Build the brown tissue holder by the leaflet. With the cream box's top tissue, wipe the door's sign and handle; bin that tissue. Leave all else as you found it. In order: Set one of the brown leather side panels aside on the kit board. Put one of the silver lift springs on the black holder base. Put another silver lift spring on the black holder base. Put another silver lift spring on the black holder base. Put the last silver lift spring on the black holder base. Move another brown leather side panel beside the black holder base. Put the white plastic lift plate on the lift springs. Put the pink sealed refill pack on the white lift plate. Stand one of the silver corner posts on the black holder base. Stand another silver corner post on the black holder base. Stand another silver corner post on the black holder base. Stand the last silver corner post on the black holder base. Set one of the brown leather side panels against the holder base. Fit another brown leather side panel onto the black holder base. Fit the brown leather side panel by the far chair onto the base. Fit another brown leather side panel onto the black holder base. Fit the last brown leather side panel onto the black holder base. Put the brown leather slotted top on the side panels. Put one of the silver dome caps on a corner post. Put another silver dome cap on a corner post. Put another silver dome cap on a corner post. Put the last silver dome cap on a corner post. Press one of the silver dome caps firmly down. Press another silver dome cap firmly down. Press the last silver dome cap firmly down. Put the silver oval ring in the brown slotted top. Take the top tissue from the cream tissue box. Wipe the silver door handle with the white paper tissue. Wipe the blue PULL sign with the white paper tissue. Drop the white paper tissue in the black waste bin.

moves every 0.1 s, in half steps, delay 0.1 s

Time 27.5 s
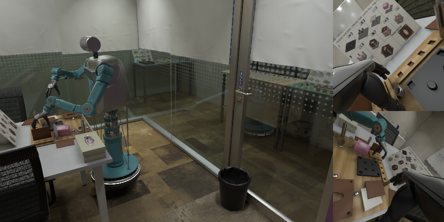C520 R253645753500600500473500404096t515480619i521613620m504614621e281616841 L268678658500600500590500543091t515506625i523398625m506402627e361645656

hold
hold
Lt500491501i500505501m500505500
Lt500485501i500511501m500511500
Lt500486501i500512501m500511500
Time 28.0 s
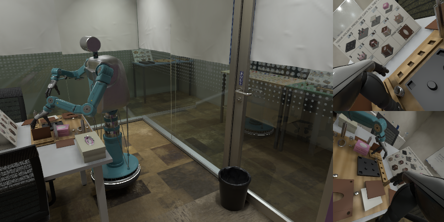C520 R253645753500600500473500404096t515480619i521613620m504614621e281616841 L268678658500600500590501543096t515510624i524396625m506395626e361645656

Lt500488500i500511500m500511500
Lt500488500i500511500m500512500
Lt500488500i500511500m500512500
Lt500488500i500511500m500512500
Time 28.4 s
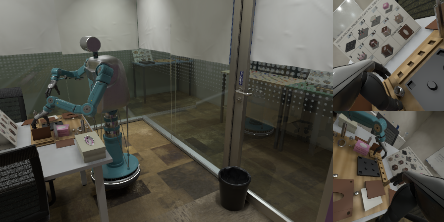C520 R253645753500600500473500404096t515480619i521613620m504614621e281616841 L268678658500600500590501543062t515490625i523413626m506412626e361645656

Lt500490500i500511500m500512500
Lt500492500i500511500m500512500
Lt500498499i500502499m500503499
Lt500501500i500502500m500502500
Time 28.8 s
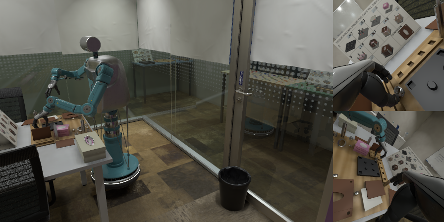C520 R253645753500600500473500404096t515480619i521613620m504614621e281616841 L268678658500600500590501543039t515479625i523425626m506425626e361645656

Lt500501500i500501500m500501500
Lt501492499i500506500m500506499
Lt500498500i500502500m500502500
Lt500496500i500502500m500502500
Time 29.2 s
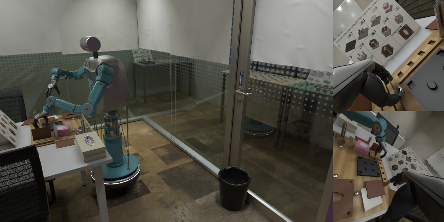C520 R253645753500600500473500404096t515480619i521613620m504614621e281616841 L268678658500600500590501543035t515478624i523428625m506429625e361645656

Lt500501500m500499500
Lt500501500
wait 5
L500510500
L502526502
L502536502502502498500
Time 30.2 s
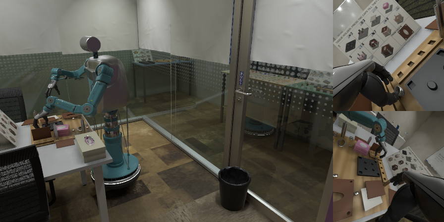C520 R253645753500600500473500404096t515480619i521613620m504614621e281616841 L268678658500600500590501543032t515477624i523430625m506429625e361645656

L500532502
L500522500500500500500
L500510500
hold
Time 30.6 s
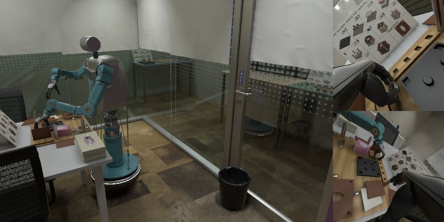C520 R253645753500600500473500404096t515480619i521613620m504614621e281616841 L268685658500600500590500543032t515477624i523430625m506429625e362646657

hold
Lt500496500i500505500m500504500
hold
Lt500496500i500505500m500504500
Lt500496500i500505500m500504500
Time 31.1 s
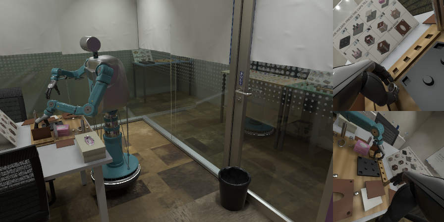C520 R253645753500600500473500404096t515480619i521613620m504614621e281616841 L268685658500600500590500543026t515474624i523434626m506432625e362646657

Li500505500m500504500
Lt500497501i500506500m500504501
Lt500501500i500502500m500499500
Lt500495499i500502499m500501499
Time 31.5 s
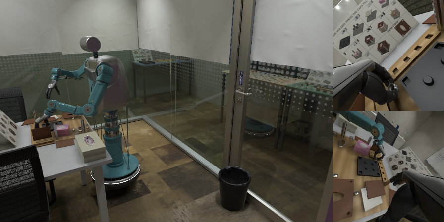C520 R253645753500600500473500404096t515480619i521613620m504614621e281616841 L268685658500600500590500543019t515472625i524439626m506436626e362646657

Lt501490497i499503498m500503498
Lt501488497i499504498m500505498
Lt501491497
Lt500491497i499506498m500506498
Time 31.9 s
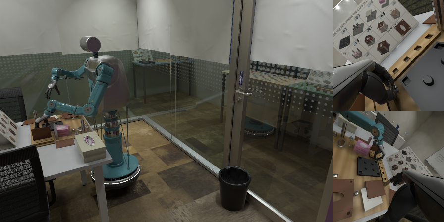C520 R253645753500600500473500404096t515480619i521613620m504614621e281616841 L268685658500600500590500543016t516469624i523439625m506436625e362646657

Lt500491497
Lt500490498
Lt501489497i500505499
L498492506
